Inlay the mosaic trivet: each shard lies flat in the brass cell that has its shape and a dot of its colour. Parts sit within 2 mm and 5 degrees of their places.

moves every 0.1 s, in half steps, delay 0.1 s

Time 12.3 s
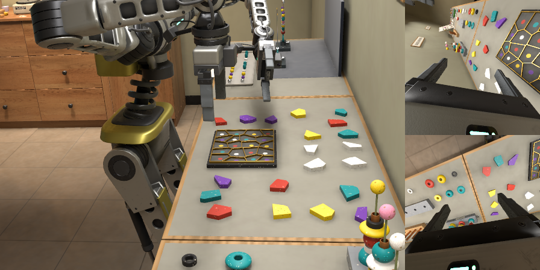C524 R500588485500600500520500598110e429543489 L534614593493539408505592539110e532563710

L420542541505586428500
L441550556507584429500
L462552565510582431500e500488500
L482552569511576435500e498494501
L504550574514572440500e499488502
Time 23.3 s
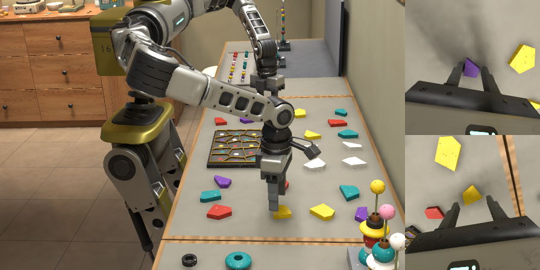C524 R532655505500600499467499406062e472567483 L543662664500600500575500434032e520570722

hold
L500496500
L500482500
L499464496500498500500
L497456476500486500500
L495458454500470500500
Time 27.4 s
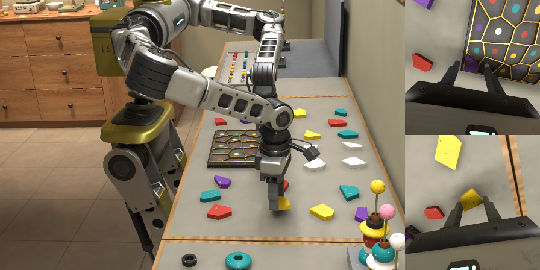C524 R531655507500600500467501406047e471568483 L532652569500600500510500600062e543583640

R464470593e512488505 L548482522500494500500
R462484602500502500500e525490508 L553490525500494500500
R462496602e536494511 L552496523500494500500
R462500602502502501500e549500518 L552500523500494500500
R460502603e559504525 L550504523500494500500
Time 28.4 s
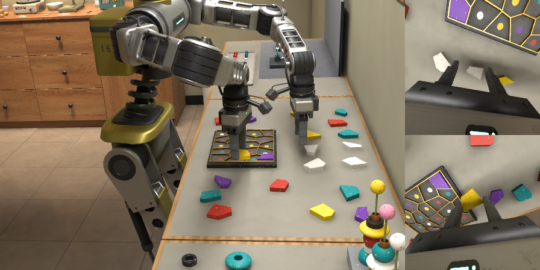C524 R512649560500600499465500406047e495568495 L559652581500600500500500600062e546582651

R462502600500502500500 L526516511502498499500
R462508600500502500500 L512506507
R461516598 L502500501499498498500
R470522579502502499500 L500500500
R480522553 L500500500500500500500
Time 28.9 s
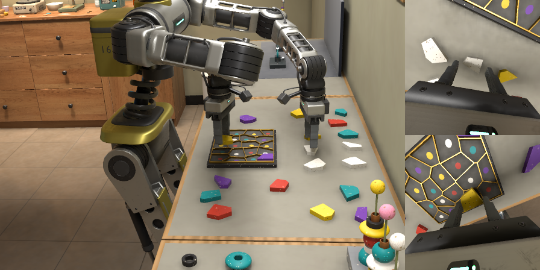C524 R502651588500600499463499407047e517576520 L566655584500600500497500600062e546583651

R489512526
R498504507
hold
hold
hold
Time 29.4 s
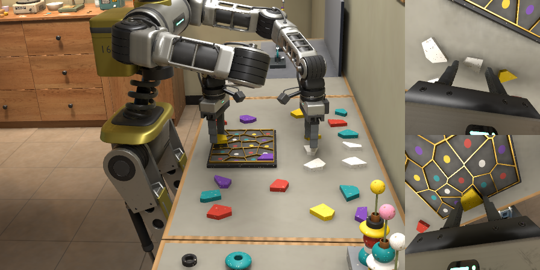C524 R499654595500600500462500407047e520581528 L566655584500600500497500600062e546583651

hold
R499502498 L502512499
R499506498 L502524499
R499510498 L502518499
R499512498 L500508500
R500514500 L500510500
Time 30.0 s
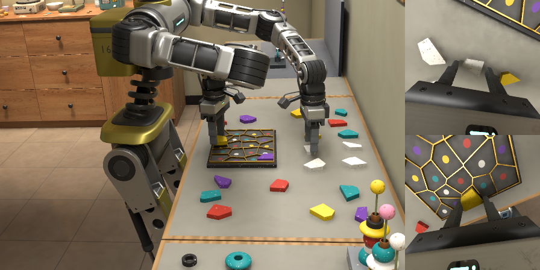C524 R499655595500600500462500407047e520582528 L566658584500600500497500600062e545585651

R500514500e501500504 L500514500
R500508500e501498502 L500512500
R502504499500500500510 L500506500500500500476
R500502500500500500507
hold
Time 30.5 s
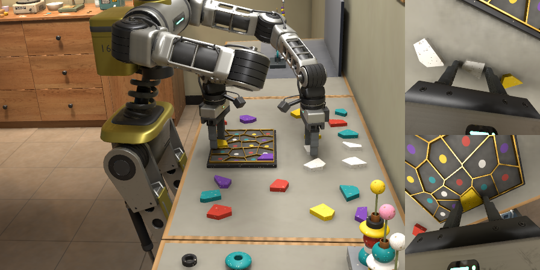C524 R499658594500600500462500407057e519582528 L566661584500600500497500600062e545586650

hold
R500500500
hold
R500498500 L500496500
R500482500 L501482502
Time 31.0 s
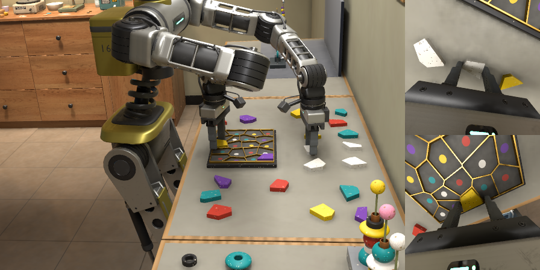C524 R499658595500600500462500407054e519583528 L566661584500600500497500600047e545586650

R501464496500498500512 L499466502500502500500
R499458475500488500500 L482458509500522500500
R500464450500474500500 L462460519500548500500
R503478420500460500500 L442464529500576500500
R502494398498448501500e442450396 L423472538500596500500
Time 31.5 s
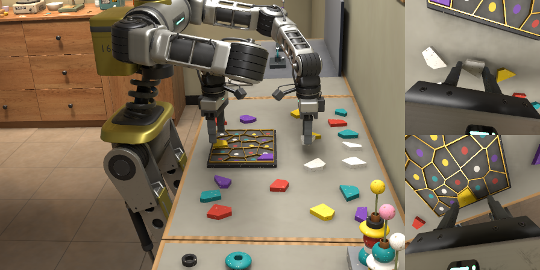C524 R499650589501600500472501404066e518576522 L562653586500600500515500599047e546581655

R508500390498444501500e422450393 L416484542500606500500
R517500391500442500500e405456400 L416494542502608501500
R515500390500442500500e383478400 L416500542502608501500
R507500386498442501500e356510403 L416502542501608502500
R494500383498442501500e339524421 L416500542500606500500e500482523
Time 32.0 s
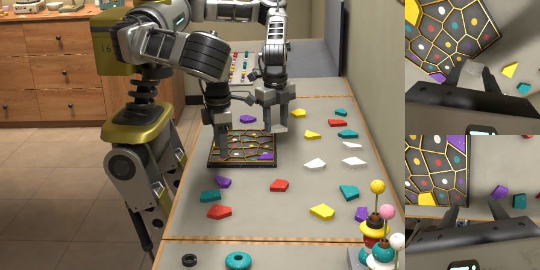C524 R502649559500600501523501403066e493565493 L540649597501600500591500542047e548577667

R487498385498442501500e332520443 L416500542502606499500
R489500387498442499500e348514470 L416500540502608501500
R495504387498442499500 L416504542501608502500
R501516385498442501500 L418510542500606500500
R503528391498442501500 L420518541500602500500
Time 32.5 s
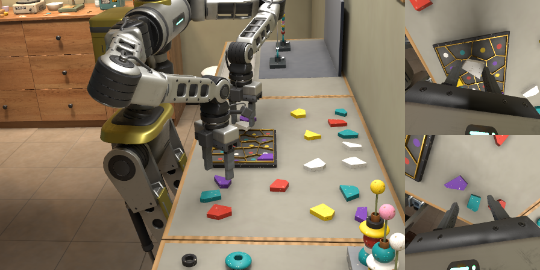C524 R499649528500600500570500428066e451570480 L517649609500600500583499444047e548573671

R503530414498454501500 L436522532501582502500
R502524441498468501500 L458520520501556502500
R502514470500484500500 L478512510502528501500
hold
L500500500500500500500
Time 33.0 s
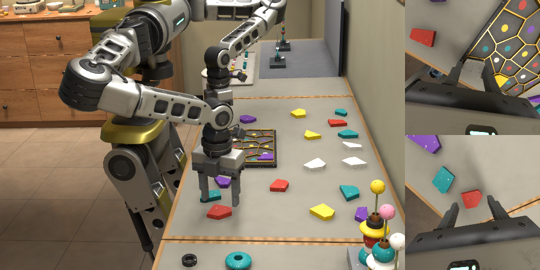C524 R500655508500600500591501458066e440571481 L502654617500600500531500405047e548575667

hold
hold
hold
hold
R500514500500498500500 L500502500
R499526498 L502506499
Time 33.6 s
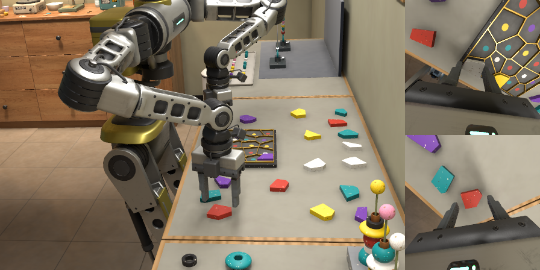C524 R500655508500600500591500458066e440571481 L502654617500600500531500405047e548575667

R499520498 L502510499
L500512500
R500508500 L500514500
R500514500 L500514500
R500512500 L500508500
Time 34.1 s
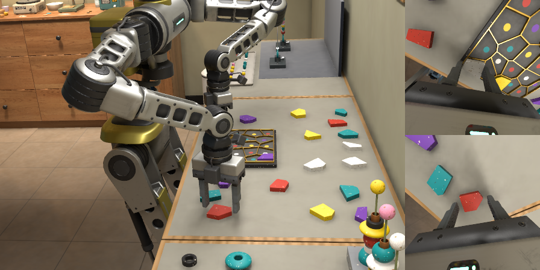C524 R500660508500600500591500458066e442571481 L502656617500600500531500405047e548577667

R500506500500500500476 L500504500500500500510
L500502500500500500506
hold
hold
R500498500 L500496500
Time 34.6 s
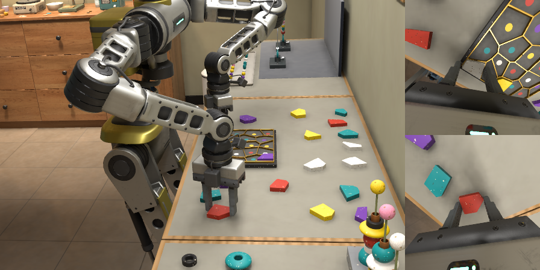C524 R500661508500600500591500458050e443571481 L502658617500600500531500405053e547578667

R500482500 L500482500e504478499
R499464504 L501466502500504500497e502470501
R499454525500496500500 L499468511499516502500e499470513
R501454554500492500500 L498476521500534506500
R502462587500488500500 L497480534499554511500
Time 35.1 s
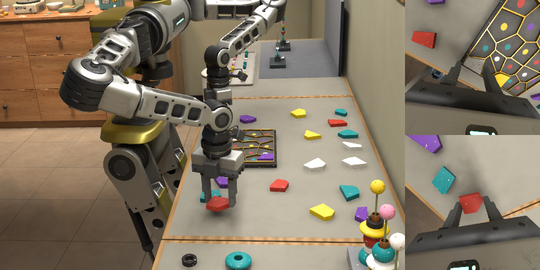C524 R499655510500600500591500460050e440571481 L502652618499600500525500403050e548572668

R502474610500484500500 L498482546499570513500
R502486620500482500500 L500490550502576514500
R501496622500484500500 L499498548504578513500
R507500623502484499500 L498508551506578513500
R509502622502484499500e656512552 L497518555508578512500
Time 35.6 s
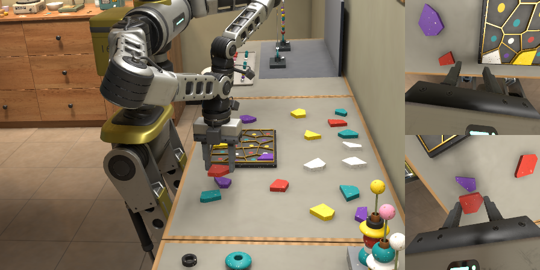C524 R500649539500600499596500473050e464571481 L502649630489599505463500407050e546563679

R501508622500482500500e653518571 L497522557509578510500e497512511
R493514616500484500500e635532587 L501522554510574507500e498538521
R493520593502488501500e595534579 L499518542508560506500e498544521
R498522565502490501500 L501512527505540505500
R500516531 L501506512505520503500e497520505
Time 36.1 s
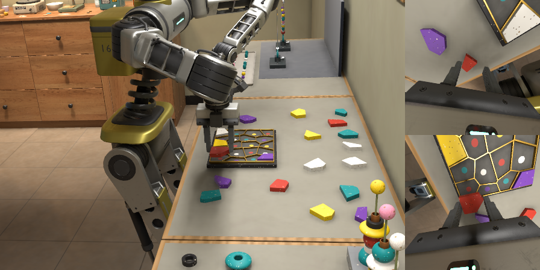C524 R501651570500600499599500487050e501578501 L501654644488597521413500451050e545568684

L501502504e497516505
R500500500 Le499504504
L500498500499500498500
L500500500
hold
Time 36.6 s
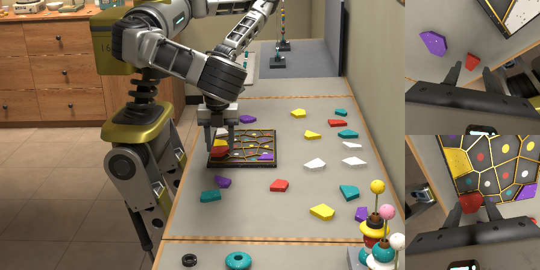C524 R501653574500600500599500490050e505580505 L501655645490597524409500459050e545570685

L500502500
R500502500 L499516498
R500506500 L499528498e499530502
R500510500 L501520498
R500512500
